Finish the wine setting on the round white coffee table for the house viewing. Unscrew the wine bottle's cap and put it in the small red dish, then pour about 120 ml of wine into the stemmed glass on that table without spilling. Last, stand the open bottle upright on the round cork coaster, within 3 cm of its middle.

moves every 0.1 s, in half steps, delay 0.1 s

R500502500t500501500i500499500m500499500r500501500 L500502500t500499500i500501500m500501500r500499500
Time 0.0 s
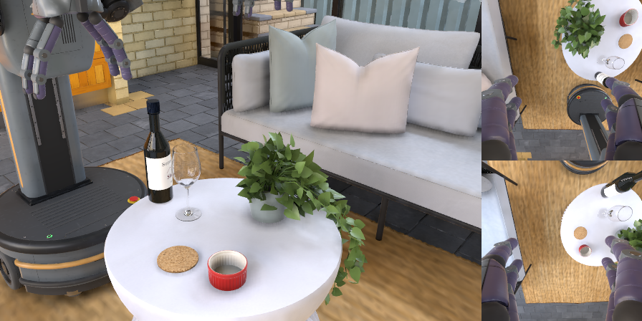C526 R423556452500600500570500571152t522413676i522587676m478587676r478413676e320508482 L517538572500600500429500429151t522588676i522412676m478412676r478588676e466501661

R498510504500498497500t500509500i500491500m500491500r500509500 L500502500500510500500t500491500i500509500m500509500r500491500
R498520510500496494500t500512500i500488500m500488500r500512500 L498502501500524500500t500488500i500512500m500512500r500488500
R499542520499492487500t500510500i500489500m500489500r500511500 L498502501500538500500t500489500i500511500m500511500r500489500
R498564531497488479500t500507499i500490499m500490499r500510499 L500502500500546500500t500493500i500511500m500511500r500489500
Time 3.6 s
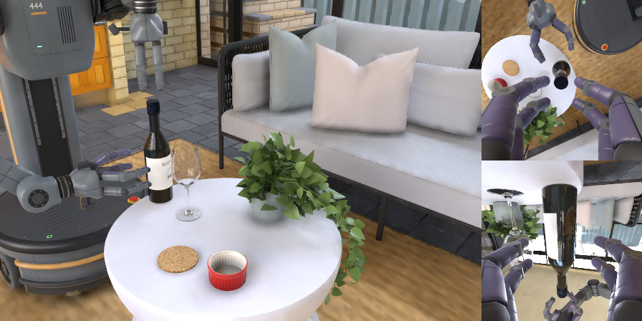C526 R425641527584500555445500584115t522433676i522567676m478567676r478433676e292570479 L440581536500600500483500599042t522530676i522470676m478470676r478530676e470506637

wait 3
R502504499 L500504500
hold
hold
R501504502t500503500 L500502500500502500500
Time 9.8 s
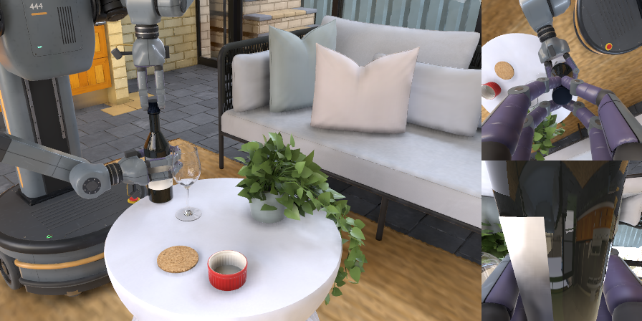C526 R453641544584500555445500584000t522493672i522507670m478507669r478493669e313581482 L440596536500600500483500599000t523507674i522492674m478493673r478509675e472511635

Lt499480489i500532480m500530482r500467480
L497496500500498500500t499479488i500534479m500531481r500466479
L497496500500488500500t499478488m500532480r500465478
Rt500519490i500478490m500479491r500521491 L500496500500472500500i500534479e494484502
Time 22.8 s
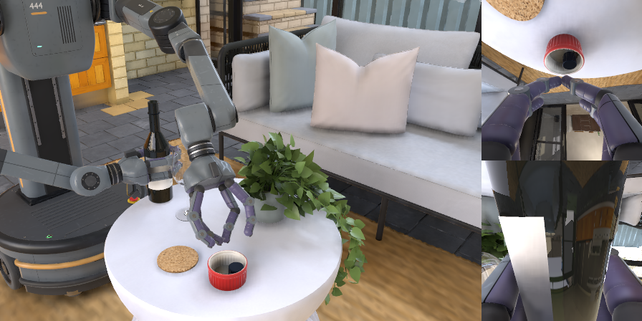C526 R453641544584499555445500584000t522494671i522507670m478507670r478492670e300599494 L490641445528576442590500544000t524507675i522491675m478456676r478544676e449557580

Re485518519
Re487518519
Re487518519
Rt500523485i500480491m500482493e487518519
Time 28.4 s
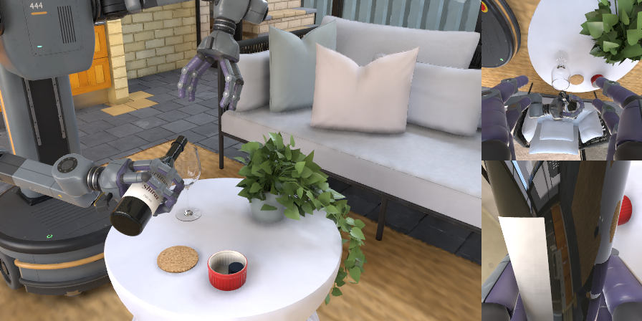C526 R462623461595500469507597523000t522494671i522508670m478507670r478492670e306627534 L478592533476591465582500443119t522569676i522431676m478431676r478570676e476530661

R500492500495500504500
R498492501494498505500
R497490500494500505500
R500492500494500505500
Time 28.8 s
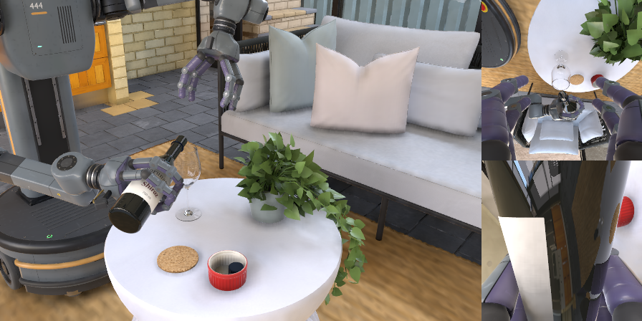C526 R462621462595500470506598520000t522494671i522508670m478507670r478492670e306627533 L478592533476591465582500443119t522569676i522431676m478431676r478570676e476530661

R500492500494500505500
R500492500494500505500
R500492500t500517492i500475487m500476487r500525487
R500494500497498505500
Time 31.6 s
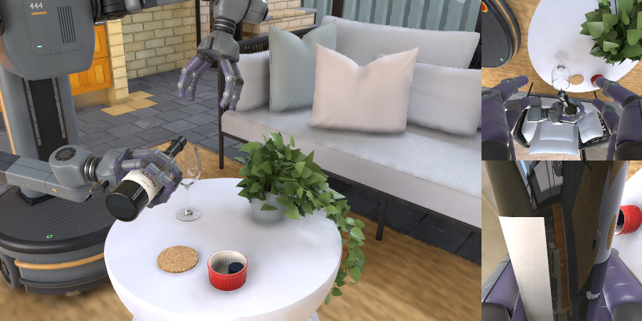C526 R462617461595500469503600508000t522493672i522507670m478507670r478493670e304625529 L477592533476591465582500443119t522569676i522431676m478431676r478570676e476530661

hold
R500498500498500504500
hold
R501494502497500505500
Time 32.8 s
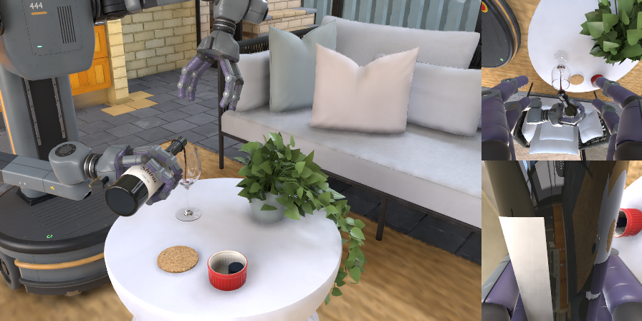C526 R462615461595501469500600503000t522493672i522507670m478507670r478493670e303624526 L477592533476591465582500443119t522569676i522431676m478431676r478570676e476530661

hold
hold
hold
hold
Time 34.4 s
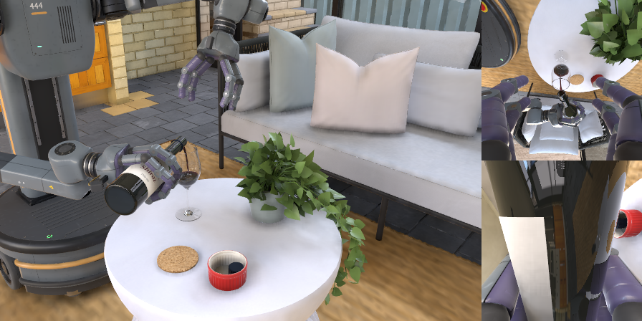C526 R462614461595501469500600502000t522493672i522507670m478507670r478493670e302623525 L477592533476591465582500443119t522569676i522431676m478431676r478570676e476530661

hold
hold
R500498503
hold
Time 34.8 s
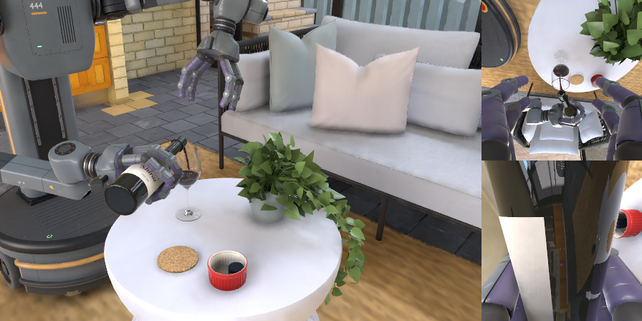C526 R462614461595501469500600502000t522493672i522507670m478507670r478493670e302623525 L477592533476591465582500443119t522569676i522431676m478431676r478570676e476530661

hold
R501500502
hold
hold
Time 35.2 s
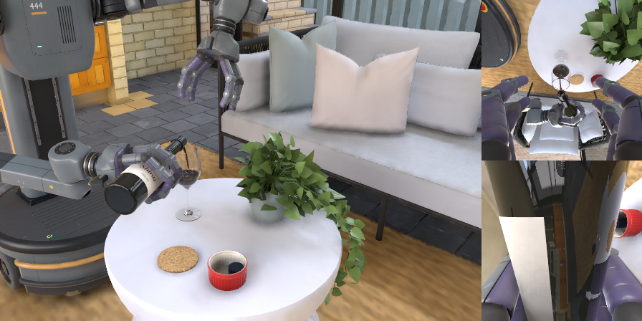C526 R462614461595501469500600502000t522493672i522507670m478507670r478493670e302623525 L477592533476591465582500443119t522569676i522431676m478431676r478570676e476530661

R501498502498500501500
hold
R500498500
hold
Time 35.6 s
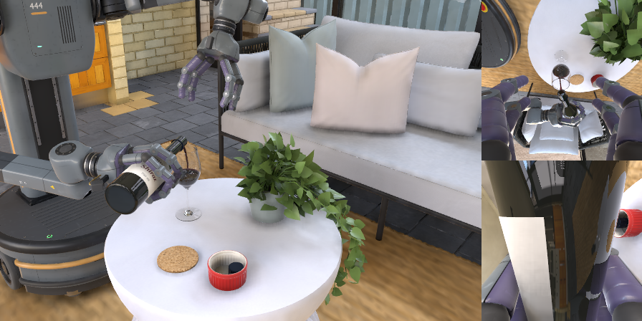C526 R462614462595500469501600502000t522493672i522507670m478507670r478493670e303624526 L477592533476591465582500443119t522569676i522431676m478431676r478570676e476530661

hold
hold
R501500502
hold
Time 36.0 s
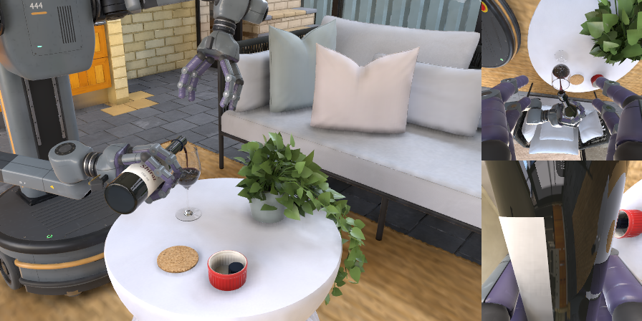C526 R462614461595500469501600502000t522493672i522507670m478507670r478493670e302624526 L477592533476591465582500443119t522569676i522431676m478431676r478570676e476530661

hold
hold
R500498500498500504500
hold
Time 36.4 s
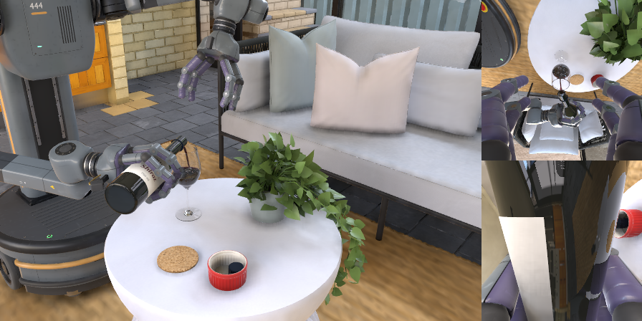C526 R462614462595500469501600502000t522493672i522507670m478507670r478493670e303624526 L477592533476591465582500443119t522569676i522431676m478431676r478570676e476530661

hold
hold
R500504500504500502500
R500510500508500501500
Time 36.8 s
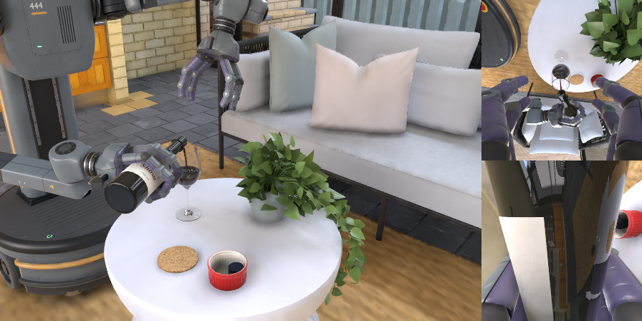C526 R462614461595500469500600501000t522493672i522507670m478507670r478493670e302624525 L477592533476591465582500443119t522569676i522431676m478431676r478570676e476530661

R500516500510498499500
R501520502513500499500
R501524504517500498500
R500526503519500497500
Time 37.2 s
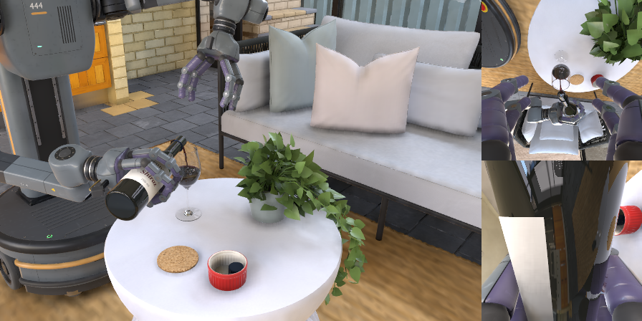C526 R462617461595500469502600509000t522493672i522507670m478507670r478493670e303625528 L477592533476591465582500443119t522569676i522431676m478431676r478570676e476530661

R501528502520500496500
R503526503519500497500
R502524506516500500500
R502516506513500499500e497500497
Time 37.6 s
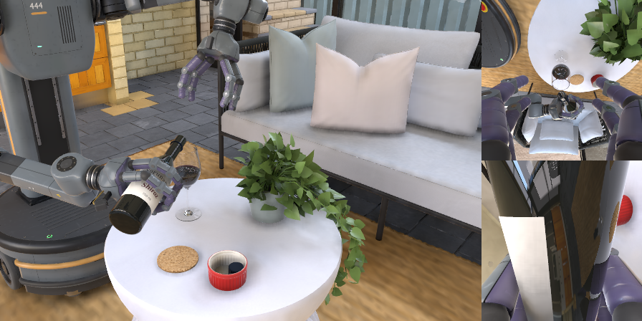C526 R462623462595500470507597523000t522493672i522507670m478507670r478493670e306627534 L478592533476591465582500443119t522569676i522431676m478431676r478570676e476530661

R501514504508500501500e496500495
R501510504506500500500e487494479
Re479490468
Re480490465
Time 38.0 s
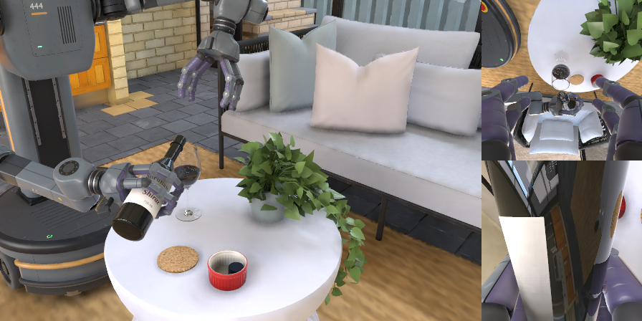C526 R462626463595500470510595530000t522493672i522507670m478507670r478493670e309629539 L478592533476591465582500443119t522569676i522431676m478431676r478570676e476530661

Re481490466
Re481490466
Re481488466
Re480488465
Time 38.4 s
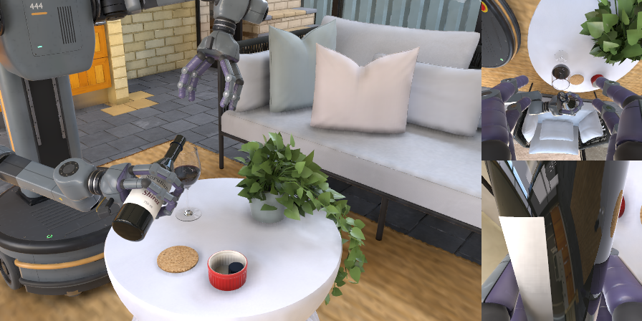C526 R462626463595500470510595531000t522493672i522507670m478507670r478493670e309629539 L477592533476591465582500443119t522569676i522431676m478431676r478570676e476530661

Re480490465
Re481490466
Re481490466
Re481490466
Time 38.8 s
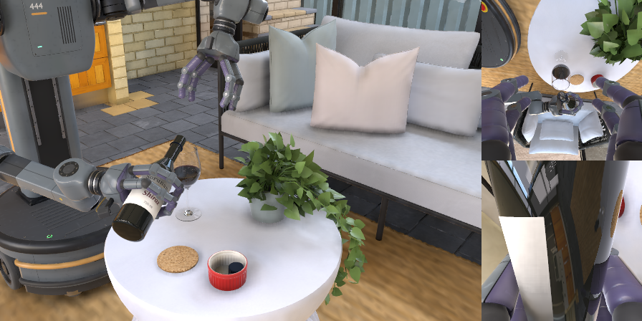C526 R462626463595500470510595531000t522493672i522507670m478507670r478493670e309629539 L477592533476591465582500443119t522569676i522431676m478431676r478570676e476530661

Re481490466
hold
hold
R500502500503500503500
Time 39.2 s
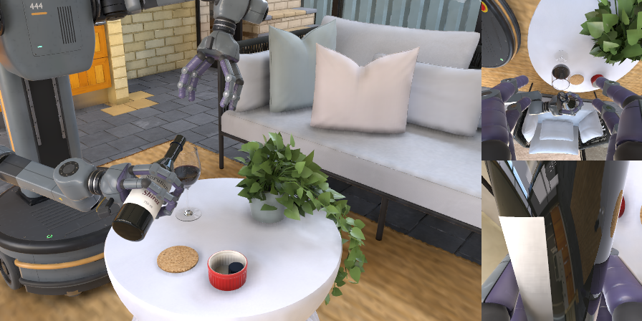C526 R462626463595500470510595531000t522493672i522507670m478507670r478493670e309629539 L477592533476591465582500443119t522569676i522431676m478431676r478570676e476530661

R501506502508500501500
R501512502517500498500
R503518503523500496500
R503522503529500493500
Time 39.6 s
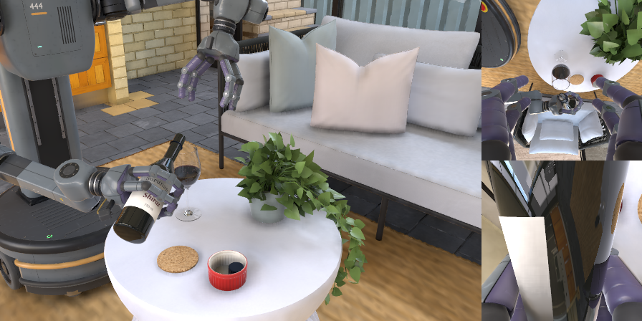C526 R462627463595500470512592537000t522493672i522507670m478507670r478493670e309629539 L477592533476591465582500443119t522569676i522431676m478431676r478570676e476530661

R504522505533500492500
R506516500534500494500
R510512499534500494500
R510506496534498494500
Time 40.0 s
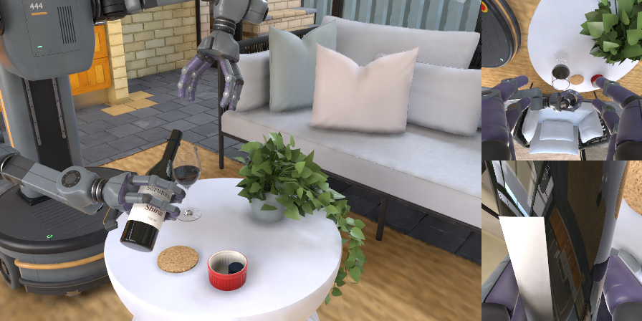C526 R463632464595500470519579559000t522493672i522507670m478507670r478493670e311629541 L478592533476591465582500443119t522569676i522431676m478431676r478570676e476530661

R514502498536498495500
R515494492536498495500
R519492494534496494500
R519490491533496495500
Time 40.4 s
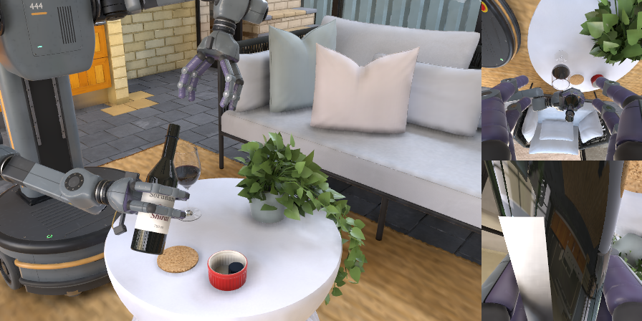C526 R466633463596501471523558578000t522493672i522507670m478507670r478493670e312628537 L477592533476591465582500443119t522569676i522431676m478431676r478570676e476530661

R520488493533496495500
R519486488536498495500
R520486490536496495500
R519486491534496494500
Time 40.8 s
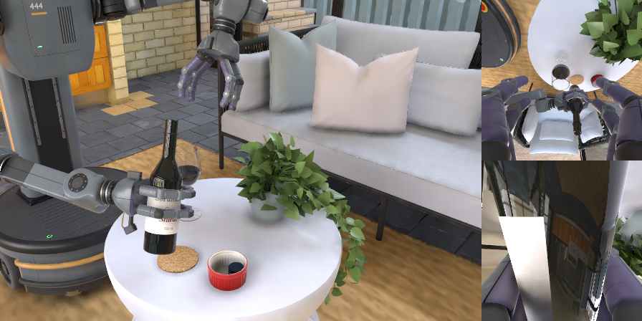C526 R471631461597501474524534591000t522493672i522507670m478507670r478493670e314626530 L477592533476591465582500443119t522569676i522431676m478431676r478570676e476530661

R519492491534496494500
R519516494531496496500
R515540492526498496500
R507550496516500500500
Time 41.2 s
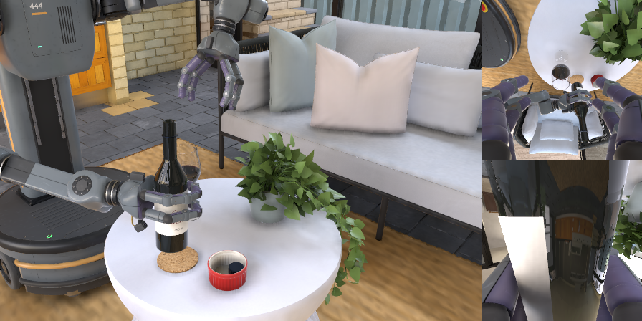C526 R475630459597500477522507597000t522493672i522507670m478507670r478493670e317623524 L477592533476591465582500443119t522569676i522431676m478431676r478570676e476530661

R504538499
R501524502
R500514500
R500506500
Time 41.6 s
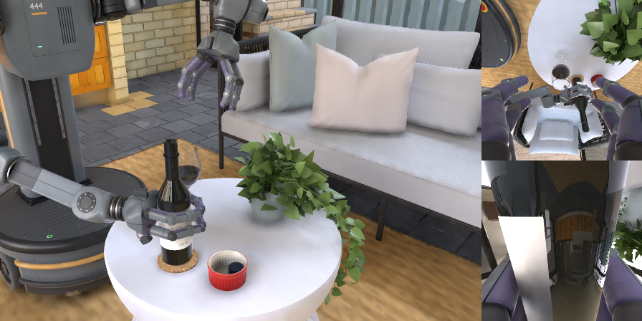C526 R476639459597500478522500597000t522493672i522507670m478507670r478493670e321624528 L477592533476591465582500443119t522569676i522431676m478431676r478570676e476530661

hold
hold
hold
R500508500500500497500t500515493i500481491m500482491r500519491
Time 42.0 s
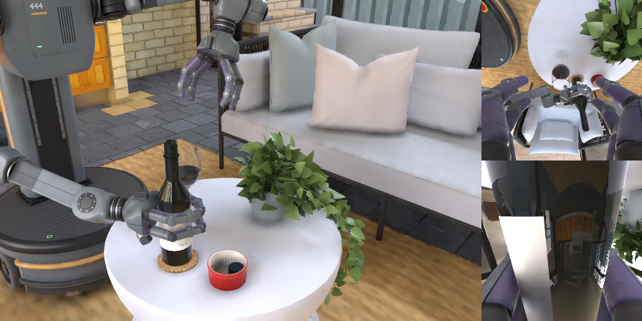C526 R476640459597501478522500597000t522493672i522507670m478507670r478493670e321624527 L477592533476591465582500443119t522569676i522431676m478431676r478570676e476530661

Rt500505498i500493498m500494498r500507498
R500508500t500499500i500501500m500501500r500499500
Rt500498500i500502500m500502500r500498500
Rt500498500i500502500m500502500r500498500
